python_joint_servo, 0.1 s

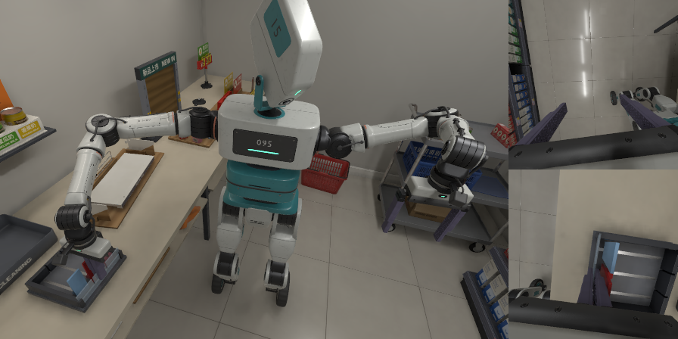R joints 95 65 -114 84 -86 71 -156, 478 -444 45, 1 0 -100, -10 -100 0, 3. L joints 13 111 5 110 116 -100 21, 325 442 306, 0 0 -100, 0 -100 0, 128. Torso joints 367. Base. Camera 877 56 851, -79 -9 -60, -16 98 7
right.servo_j([1.664, 1.128, -1.985, 1.463, -1.494, 1.243, -2.730])
right.gripper.move(0.003)
left.servo_j([0.223, 1.938, 0.094, 1.922, 2.027, -1.738, 0.367])
left.gripper.move(0.128)
torso.move(0.367)
base.move(0.000, 0.000, 0.000)

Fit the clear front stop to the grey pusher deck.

right.servo_j([1.661, 1.135, -1.986, 1.469, -1.500, 1.231, -2.728])
right.gripper.move(0.018)
left.servo_j([0.220, 1.941, 0.098, 1.922, 2.028, -1.737, 0.367])
